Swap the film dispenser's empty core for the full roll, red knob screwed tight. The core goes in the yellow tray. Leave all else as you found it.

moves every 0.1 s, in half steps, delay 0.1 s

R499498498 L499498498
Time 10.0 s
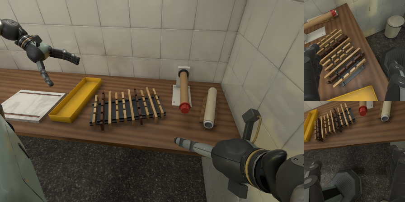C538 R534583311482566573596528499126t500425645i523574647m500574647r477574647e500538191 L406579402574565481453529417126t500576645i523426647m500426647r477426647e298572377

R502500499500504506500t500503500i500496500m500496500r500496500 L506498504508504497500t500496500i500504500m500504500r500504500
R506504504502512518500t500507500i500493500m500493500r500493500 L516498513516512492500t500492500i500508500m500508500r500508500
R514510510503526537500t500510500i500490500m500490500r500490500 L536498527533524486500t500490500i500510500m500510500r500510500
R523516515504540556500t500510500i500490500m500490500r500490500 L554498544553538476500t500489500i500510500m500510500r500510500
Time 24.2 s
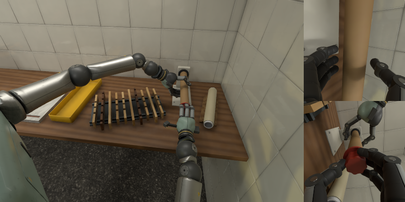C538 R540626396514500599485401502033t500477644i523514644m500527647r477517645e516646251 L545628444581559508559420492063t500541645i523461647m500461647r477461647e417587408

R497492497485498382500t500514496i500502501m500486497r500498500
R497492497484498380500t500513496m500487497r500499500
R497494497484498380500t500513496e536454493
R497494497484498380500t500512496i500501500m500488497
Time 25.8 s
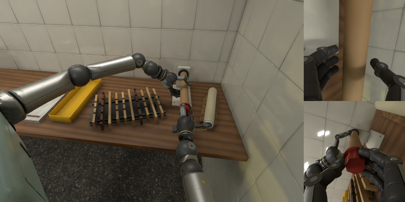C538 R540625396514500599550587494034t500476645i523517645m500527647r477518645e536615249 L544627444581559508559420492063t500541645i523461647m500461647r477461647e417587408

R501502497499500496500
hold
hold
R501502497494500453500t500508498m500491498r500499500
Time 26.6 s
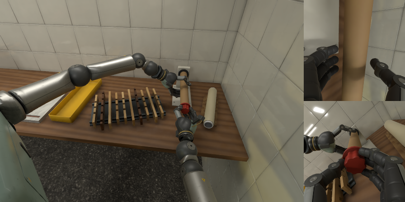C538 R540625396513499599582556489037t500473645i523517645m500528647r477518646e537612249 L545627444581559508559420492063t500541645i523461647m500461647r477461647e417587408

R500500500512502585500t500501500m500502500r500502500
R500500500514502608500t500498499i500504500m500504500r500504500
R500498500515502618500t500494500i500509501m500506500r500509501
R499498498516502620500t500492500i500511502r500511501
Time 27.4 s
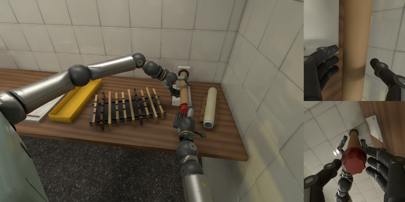C538 R540626396514500599446584508051t500465645i523531647m500533647r477531647e531625247 L545627444581559508559420492063t500541645i523461647m500461647r477461647e417587408

R497498499517500617500
R497498499517500617500
R498498501515500616500
R497498499516500620500
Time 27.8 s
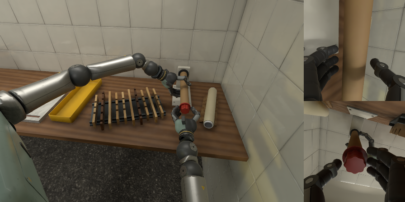C538 R540626396514499599401510513049t500466645i523532647m500533646r477532646e526633248 L545627444581559508559420492063t500541645i523461647m500461647r477461647e417587408

R497498499516502620500
R496498499516502620500
R498496501518502619500e471536515
R497498499517502617500
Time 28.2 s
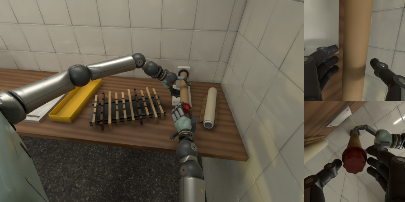C538 R540626396514500599431429509049t500466645i523532647m500533646r477532646e520642250 L545627444581559508559420492063t500541645i523461647m500461647r477461647e417587408

R497498499515500618500
R497498499515500618500
R497498499516502620500
R497498499517502617500
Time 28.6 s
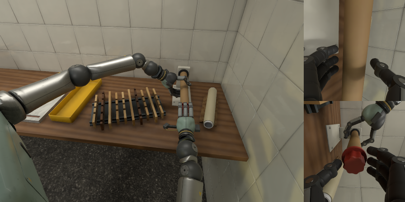C538 R540626396514500599512401499049t500466645i523533647m500533646r477532646e512650254 L545627444581559508559420492063t500541645i523461647m500461647r477461647e417587408

R498498501516502609500
R498498501510500569500
hold
hold
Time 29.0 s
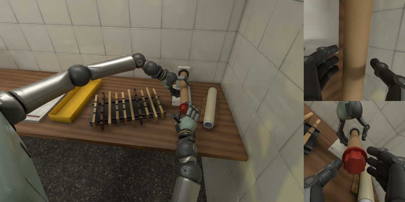C538 R540626396514500599569428490049t500466645i523533647m500533646r477532646e505654257 L545627444581559508559420492063t500541645i523461647m500461647r477461647e417587408

hold
R497496499507500549500t500502500i500498500m500499500r500499500
R497496499512500598500t500505500i500495500m500495500r500495500e466520529
R497498499515502618500t500509500i500491500m500492500r500492500
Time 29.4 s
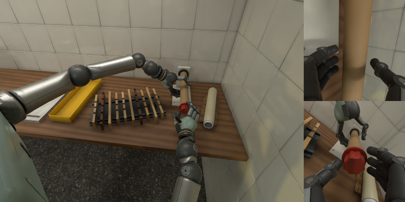C538 R540626396513499599584447488048t500466645i523532647m500532646r477532646e502657260 L545627444581559508559420492063t500541645i523461647m500461647r477461647e417587408

R497498499515502612500t500505500i500495500m500490500r500494500
R497500499511500571500t500505500i500495500m500495500r500495500
R497498499502500518500t500505500i500496500m500501500r500496500
R497498499494500453500t500508498i500496499m500496499
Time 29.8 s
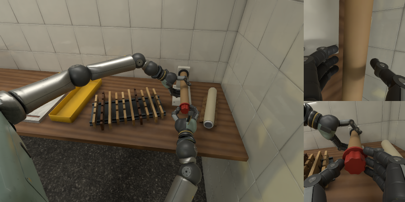C538 R540626396514499599599508487037t500473645i523525647m500527647r477525646e495660265 L545627444581559508559420492063t500541645i523461647m500461647r477461647e417587408

R499498498486500405500t500517494i500492497m500490497r500493498
R501498497484500387500t500523490i500489496m500484496r500490497
R501498497485498382500t500520492i500492497m500485496r500492497e555466465
R502496495485498382500t500519493i500494499m500483496r500494499
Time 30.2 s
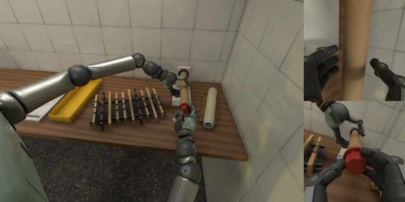C538 R540626396514500599582444489033t500478644i523516644m500528647r477517645e504655258 L544627444581559508559420492063t500541645i523461647m500461647r477461647e417587408

R502494495483500378500t500517494i500498500r500497499
R501494496485500382500t500515495m500484497r500498500
R501492496484498380500t500514496i500500501m500488498r500499500
R501492496485498382500t500512496i500501501m500489498r500501500
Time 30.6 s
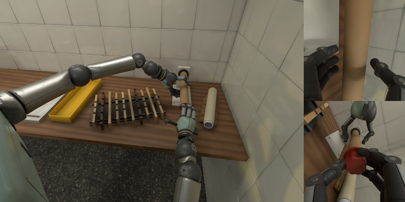C538 R540626396514500599507400499033t500477644i523515644m500527647r477517645e514648252 L545628444581559508559420492063t500541645i523461647m500461647r477461647e417587408

R499492496484498380500t500511497i500502501m500490498
R499492496484498380500t500509497i500503501m500491498r500503501
R497492497485498382500t500508498i500504501m500492499
R497494497484498380500t500507498m500492498e536456493
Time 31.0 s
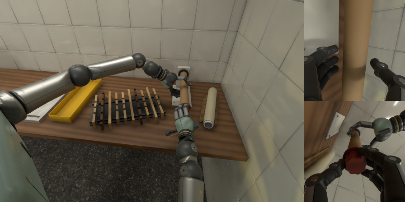C538 R540626396514500599428432510034t500476645i523517645m500527647r477518645e522639249 L545628444581559508559420492063t500541645i523461647m500461647r477461647e417587408

R497494497484500380500t500507498m500493498
R497496497484500380500t500507498r500501500
R497496497484498380500
R495496498482498381500
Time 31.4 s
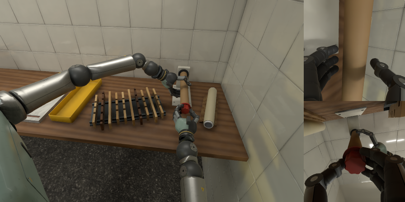C538 R540626396514499599402515514034t500475645i523519646m500527647r477520646e528631247 L545627444581559508559420492063t500541645i523461647m500461647r477461647e417587408

R495498498482500381500t500508498i500499500
R495498498483500383500m500491498r500499500
R495500498483498383500t500509498i500498500
R495500498483498383500m500490498
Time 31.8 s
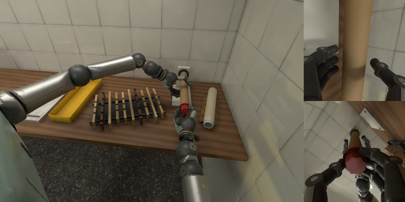C538 R540625396514500599450586508034t500476645i523518646m500528647r477520646e532623247 L545627444581559508559420492063t500541645i523461647m500461647r477461647e417587408

R497502497482498381500t500507498m500491498e516462509
R497504499482500381500t500505498i500501500m500492498
R499504498483500389500t500504498r500501500
R499504498489500429500t500503499i500502500m500493499r500502501
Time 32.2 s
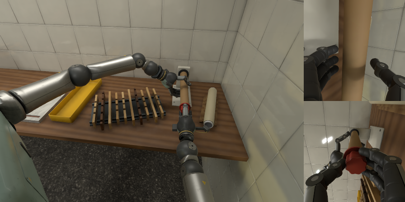C538 R540625396514499599534594496034t500476645i523518646m500528647r477519646e535616248 L545627444581558508559420492063t500541645i523461647m500461647r477461647e417587408

R501502497t500505499m500493499
R501502497499500496500t500508498i500499500m500492499r500499500
R499500498t500510497m500492498
R499500498499500492500t500508498m500494499
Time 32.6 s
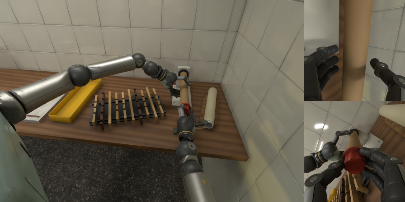C538 R540625395514500599554584493034t500475645i523519646m500526647r477520646e535615248 L545627444581559508559420492063t500541645i523461647m500461647r477461647e417587408

R499500498493500451500t500502499i500501500m500498499r500501500
R500500500487500417500t500499500m500501500
R500500500491500441500t500499500i500502500r500502500
R499500498500500494500t500499500i500502500m500501500r500502500
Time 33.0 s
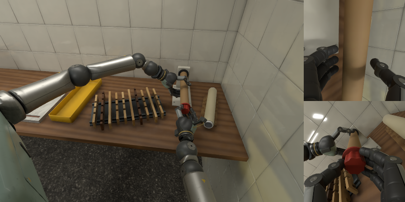C538 R540625396514500599581558489036t500473645i523519646m500527647r477520646e536612249 L545627444581559508559420492063t500541645i523461647m500461647r477461647e417587408

R499500498506500547500t500499500i500503500m500502500r500503500
R498500501512500585500t500498500i500504500m500504500r500504500
R498498501516502607500t500494500i500509501m500506500r500509501
R497498499517502615500t500492499i500510500m500506499r500509500e489528500
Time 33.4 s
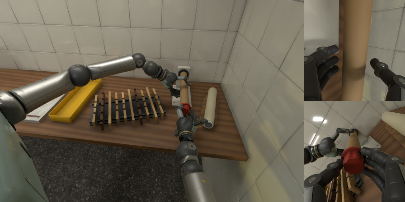C538 R540626396514500599551586493042t500471645i523522646m500530647r477524646e535617248 L545627444581559508559420492063t500541645i523461647m500461647r477461647e417587408

R497496499516500620500t500493499i500508500m500503499r500507500
R496496499517500617500t500498499i500505500m500500499r500504500
R497498499517502617500m500499500
R497498499516502620500t500502500
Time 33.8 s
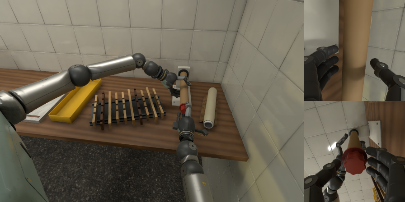C538 R540626396514500599466594505051t500464645i523531646m500533646r477532646e532623247 L545627444581559508559420492063t500541645i523461647m500461647r477461647e417587408

R497498499516500620500
R497498499517500617500
R497498499518502619500e481534507
R497498499516502620500
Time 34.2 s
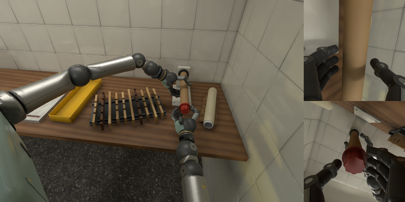C538 R540626395514500599406531513049t500466645i523532646m500533647r477532647e528631247 L545627444581559508559420492063t500541645i523461647m500461647r477461647e417587408

R497498499515500618500
R497498499516500620500
R498498501517502615500
R498498501517502615500
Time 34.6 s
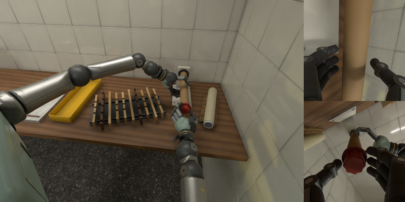C538 R540626395513500599417445511049t500466645i523532646m500533647r477532647e522639249 L545627444581559508559420492063t500541645i523461647m500461647r477461647e417587408

R497498499517502617500
R497498499516502620500
R497498499516500620500
R497496499516500620500e464532524
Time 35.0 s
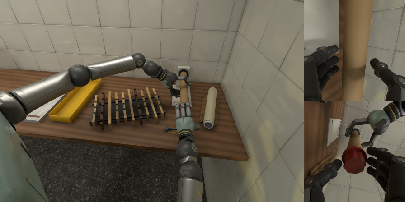C538 R540626395514500599489401501049t500466645i523532646m500533647r477532647e514648252 L545627444581559508559420492063t500541645i523461647m500461647r477461647e417587408

R497498499517502617500
R497498499516502609500
R498498501510500569500
R498496501
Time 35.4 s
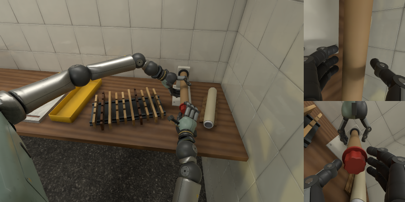C538 R540626395514499599566425490049t500466645i523532646m500533647r477532647e506654257 L545627444581559508559420492063t500541645i523461647m500461647r477461647e417587408

hold
R497498497500500500500
hold
R497498499
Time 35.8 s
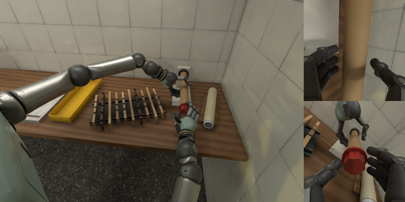C538 R540626395514499599569428490049t500466645i523532646m500533647r477532647e506654257 L545627444581559508559420492063t500541645i523461647m500461647r477461647e417587408

hold
hold
R497496499507500549500t500503500i500497500m500496500r500497500
R497496499512500598500t500507500i500493500m500493500r500493500
R497498499515500618500t500510500i500490500m500490500r500490500e456522537
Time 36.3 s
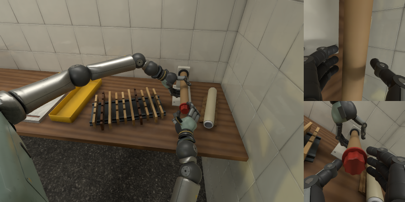C538 R540626396513500599589457488044t500468645i523530646m500530647r477530647e501657260 L545627444581559508559420492063t500541645i523461647m500461647r477461647e417587408

R497498499515502610500t500504500i500495500m500495500r500495500
R497500499509502571500t500504500i500496500m500500499r500495500
R497498499502500516500t500505499m500496499
R499498498494500453500t500517495i500492498m500489497r500492498
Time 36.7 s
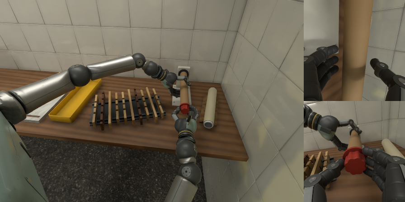C538 R540626396514500599599507486036t500474645i523523646m500528647r477523647e495660265 L545627444581559508559420492063t500541645i523461647m500461647r477461647e417587408

R499498498487500407500t500526489i500487496m500482496r500487496
R501498497485498384500m500482495
R503496497485498382500t500522491i500492498m500480495
R502496495486500380500t500517494i500497500m500484497r500494499
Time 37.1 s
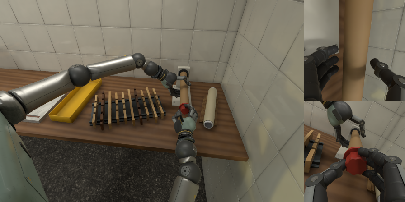C538 R540626396513500599575435490032t500478644i523515644m500528647r477517645e504655258 L544627444581559508559420492063t500541645i523461647m500461647r477461647e417587408

R502494495486500380500t500514495i500500501m500486497r500496499
R501494496485498382500t500512496i500501500m500488497r500498499
R501492497483498383500t500510497i500502500m500489498r500499500e552454479
R499492498484498380500t500508498i500503501m500490498r500501500
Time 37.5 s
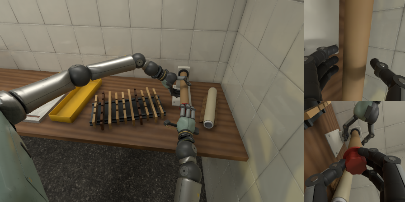C538 R540626396514500599497400500033t500477644i523516645m500527647r477517645e514647252 L545628444581559508559420492063t500541645i523461647m500461647r477461647e417587408

R499492496483498378500t500507498m500491498r500502500
R499494496484500380500t500507498
R499494498483500378500t500507498m500493498r500501500
R497494499485498382500m500493499
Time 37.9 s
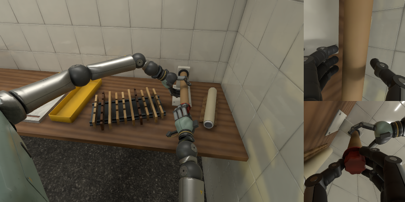C538 R540626395514500599420440511034t500475645i523518646m500526647r477519645e522639248 L545627444581559508559420492063t500541645i523461647m500461647r477461647e417587408

R497496497484498380500t500508498
R497496497485498382500t500509497r500499500
R497496497484498380500m500492498
R497496497483500378500
